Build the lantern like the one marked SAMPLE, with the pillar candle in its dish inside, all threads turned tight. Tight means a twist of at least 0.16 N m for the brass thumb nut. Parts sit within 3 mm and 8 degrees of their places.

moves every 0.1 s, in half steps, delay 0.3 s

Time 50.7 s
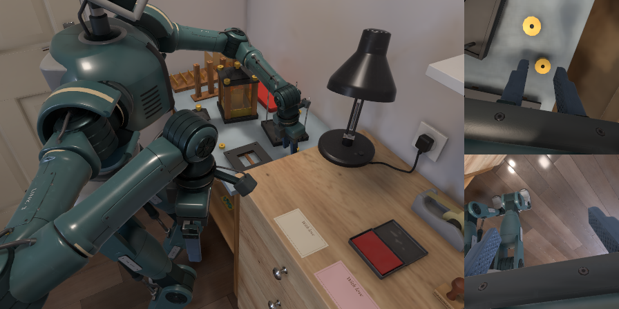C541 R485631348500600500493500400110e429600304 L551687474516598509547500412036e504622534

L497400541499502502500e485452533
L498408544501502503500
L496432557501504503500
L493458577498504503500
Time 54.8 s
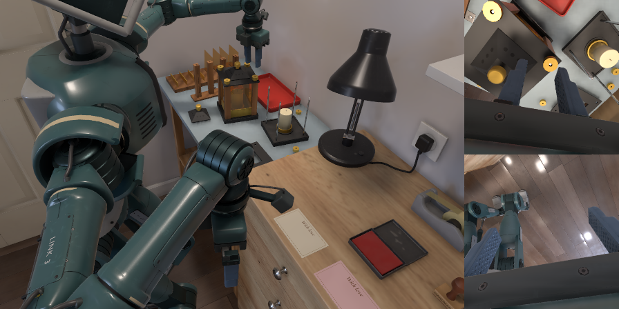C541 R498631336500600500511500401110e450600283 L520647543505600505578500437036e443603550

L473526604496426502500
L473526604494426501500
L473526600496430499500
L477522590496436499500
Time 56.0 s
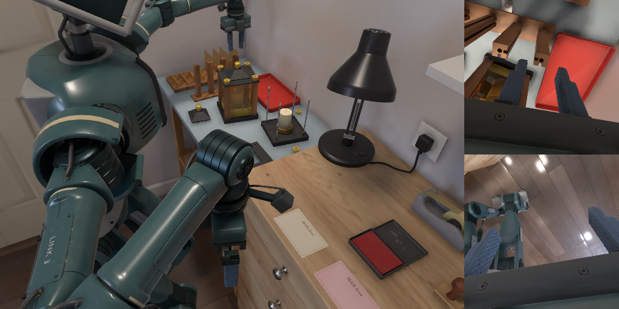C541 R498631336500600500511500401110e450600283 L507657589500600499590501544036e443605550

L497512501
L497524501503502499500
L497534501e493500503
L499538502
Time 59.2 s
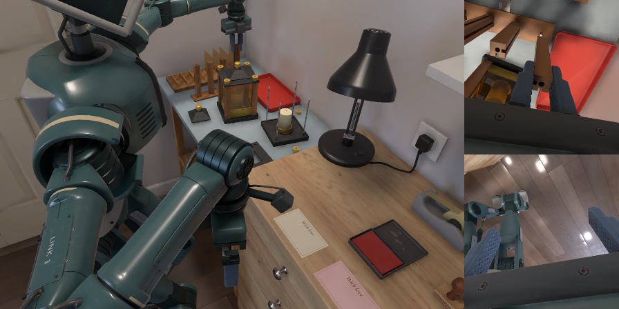C541 R498631336500600500511500401110e450600283 L508656587500600501591500542019e443605550

L562460423498506499500e548486486
Re497496501 L562460423498508499500e551482481
L563460426500508500500
L563460426500506500500
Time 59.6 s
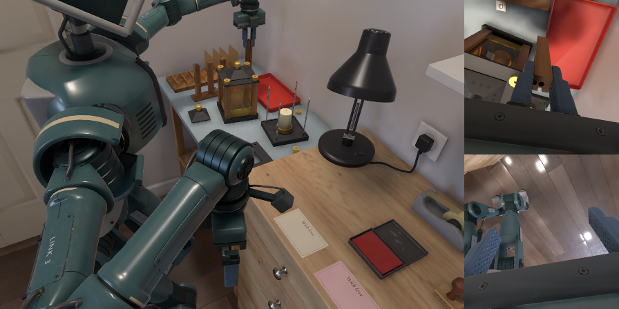C541 R498631336500600500511500401110e450600283 L522645570500600501592500538019e453603547

L564458425500506500500
L562458423500506500500
L564458425500508500500
L564460425499508502500
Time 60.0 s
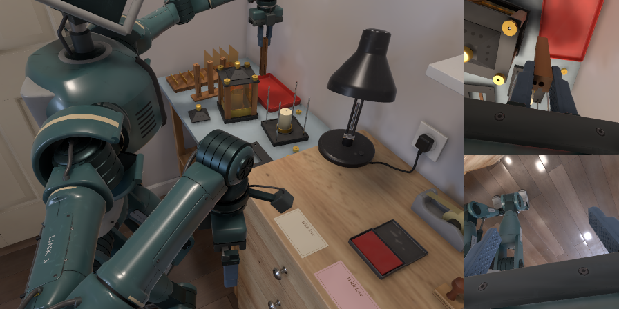C541 R498631336500600500511500401110e450599283 L536637555500600501594500533019e465599541

L564462425500506500500
L559472428500506500500
L554484435500506500500
L542498451
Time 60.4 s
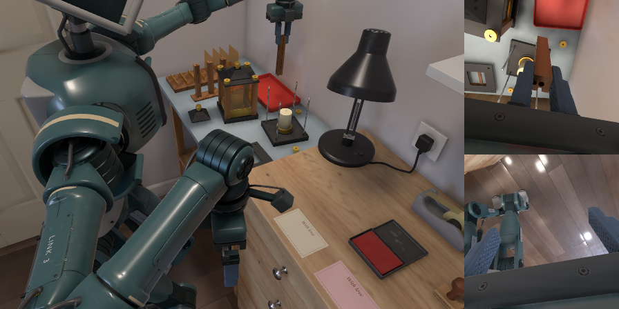C541 R498631336500600500511500401110e450599283 L549628539499600500596501529019e480595531

L525506469500502500500
L512506486498502499500
hold
hold
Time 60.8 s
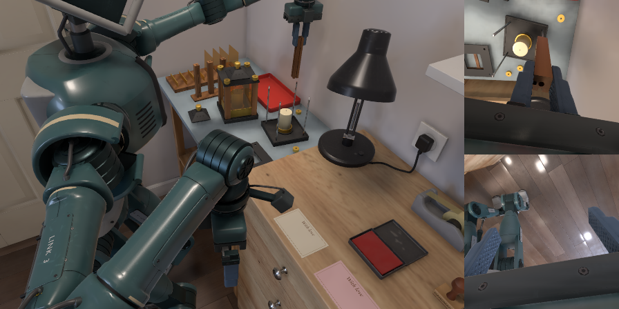C541 R498631336500600500511500401110e450599283 L559625527499600501597500526019e488593521

hold
L499500502
L495502504500498500500
L493504507498496499500e488496514
L494508506e490502512
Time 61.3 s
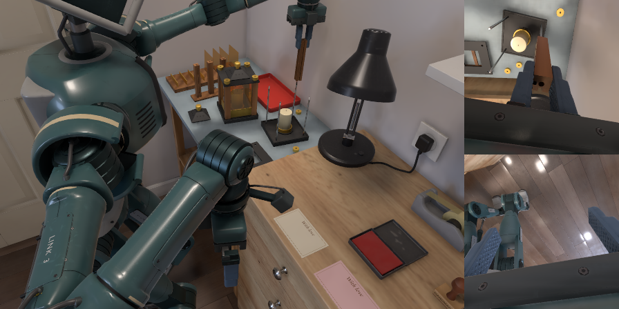C541 R498631336500600500511500401110e450599283 L560625526500600500597500525019e488593521

L498510503e496502507
L501512498e498504503
L500510500e498506503
R500500500 L500500500
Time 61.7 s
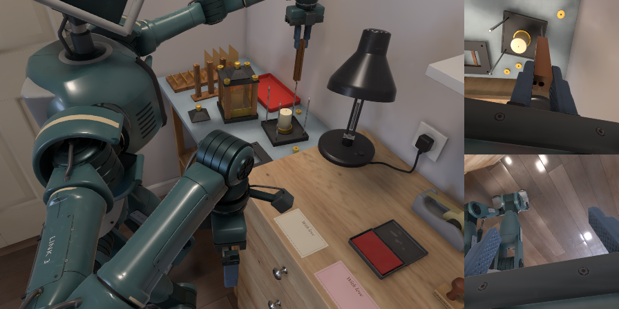C541 R498631336500600500511500401110e450600283 L559627527500600499596500526019e487593523

hold
hold
hold
hold
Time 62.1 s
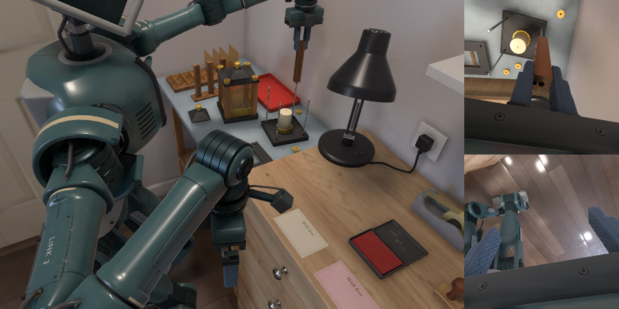C541 R498631336500600500511500401110e450600283 L559627527501600499596500526019e487593523

hold
L499500502
L496500502
L495500504
L499500502
L504502498
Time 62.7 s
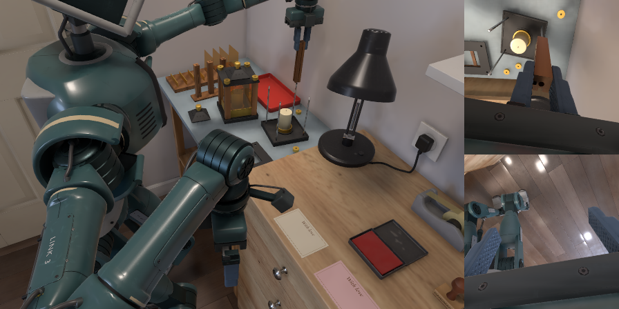C541 R498631336500600500511500401110e450600283 L559627527500600499596500526019e487593523

L508502495
L508502495
L504502498
L498504503
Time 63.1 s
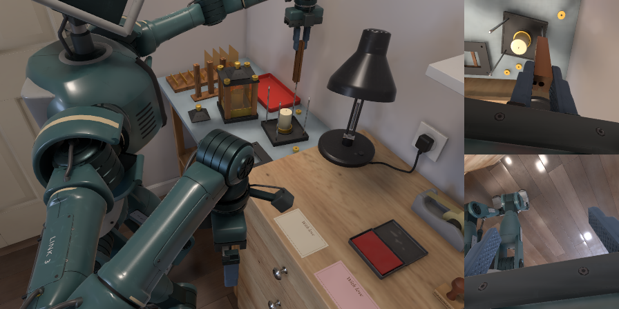C541 R498631336500600500511500401110e450600283 L559627527500600499596500526019e487593523

hold
hold
hold
L497502498
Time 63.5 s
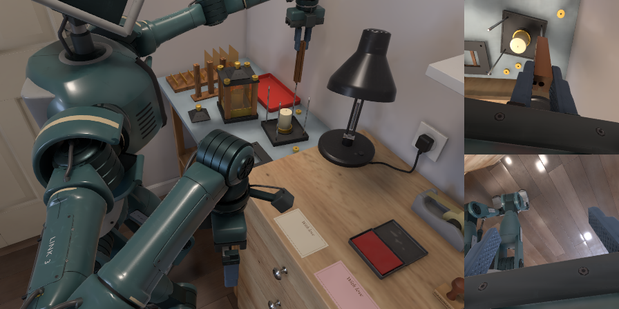C541 R498631336500600500511500401110e450600283 L560627527500600499596500526019e487593522

L495500497
L497502498
L502502504
L505504508
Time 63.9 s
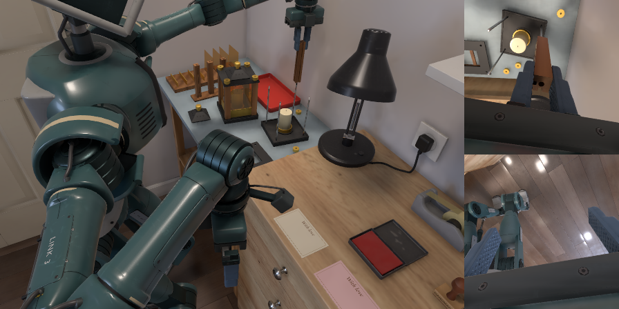C541 R498631336500600500511500401110e450600283 L559627527501600500596499526019e486594523

L506504509
L502504504
L498504499
hold
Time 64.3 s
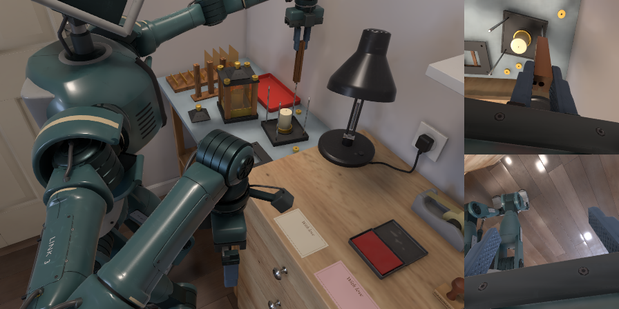C541 R498631336500600500511500401110e450600283 L559627527500600499596500526019e487593522

L498504499
hold
hold
L505502496
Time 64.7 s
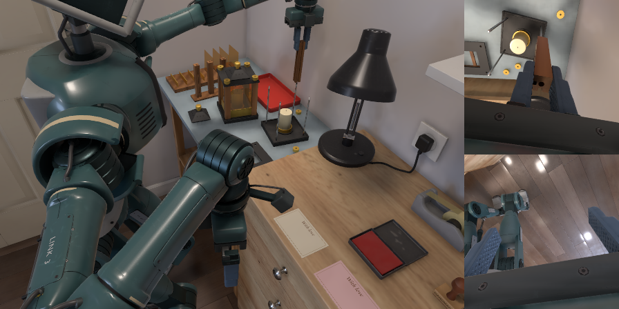C541 R498631336500600500511500401110e450600283 L559627527501600500596499526019e487594523

L508500495
L504502498
L495502504
L488504507
L488504507
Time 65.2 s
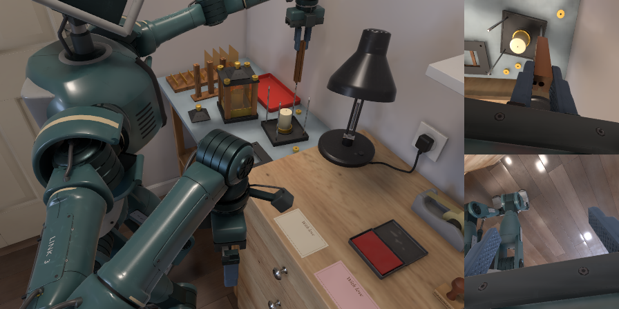C541 R498631336500600500511500401110e450600283 L560627527500600499596500526019e488593522

L496504502
L504504498
L508504495
hold
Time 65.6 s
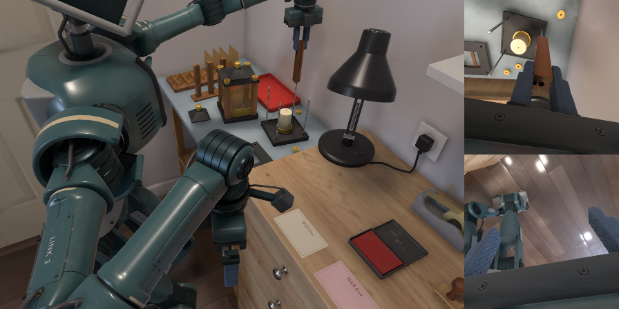C541 R498631336500600500511500401110e450600283 L558627528501600499596499526019e486594524

hold
hold
L505502503
L507502507
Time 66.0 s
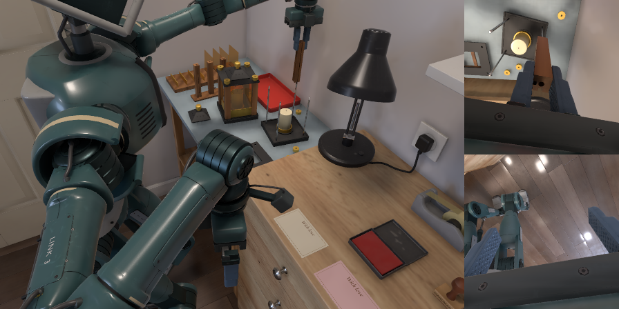C541 R498631336500600500511500401110e450600283 L559627527500600500596500526019e487594523

L503502502
L499502494
L495502490
L495502490
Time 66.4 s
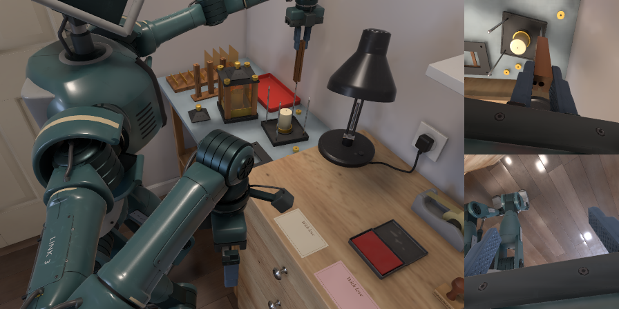C541 R498631336500600500511500401110e450600283 L559627528500600499596500526019e487593522

L498504496
L501504506
L503504507
hold
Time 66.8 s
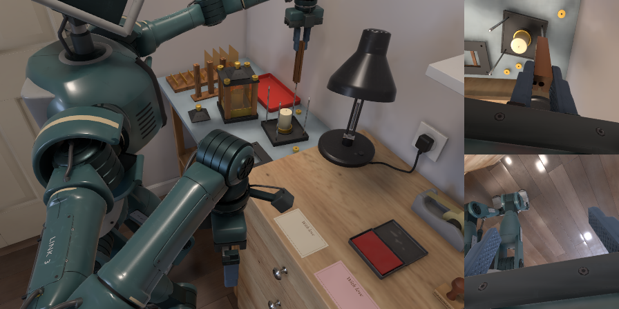C541 R498631336500600500511500401110e450600283 L559627526501600500596499526019e486594524

hold
hold
L502498504
L502492504
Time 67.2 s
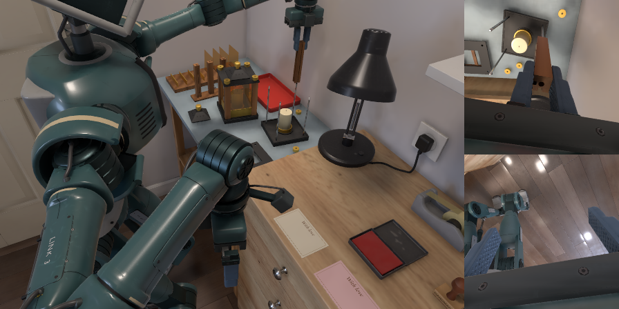C541 R498631336500600500511500401110e450600283 L559627527500600499596500526019e487594523

L502486501
L501484498
hold
hold
hold
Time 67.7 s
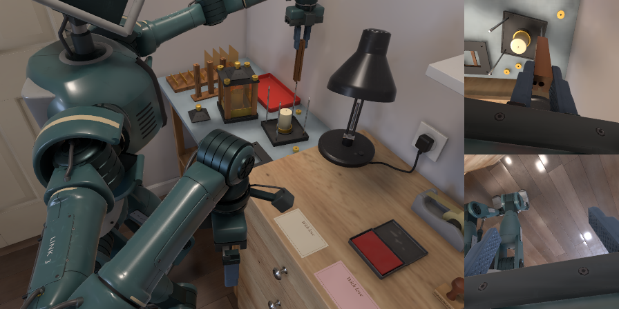C541 R498631336500600500511500401110e450600283 L559626527500600499596500526019e487593522

L498502499
L498504499
L497508501
L500512500
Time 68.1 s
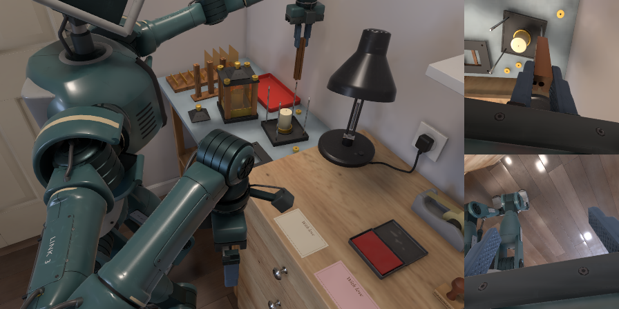C541 R498631336500600500511500401110e450600283 L559625527500600499596500526019e487593522

L500512500
L500512500
L500512500
L500500500
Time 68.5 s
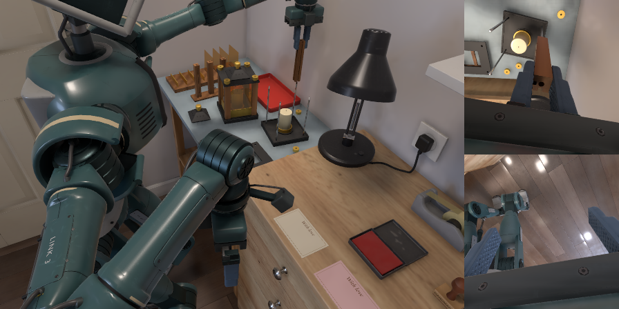C541 R498631336500600500511500401110e450600283 L559627527500600499596500526019e487594523

hold
hold
hold
hold
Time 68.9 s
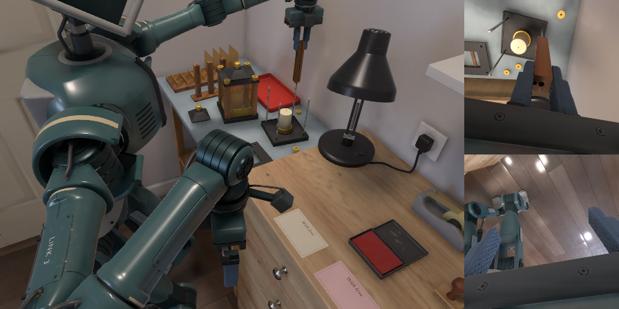C541 R498631336500600500511500401110e450600283 L559627527500600499596500526019e487594523

hold
L496500502
L495500504
L499500502
L504502498
L508502495
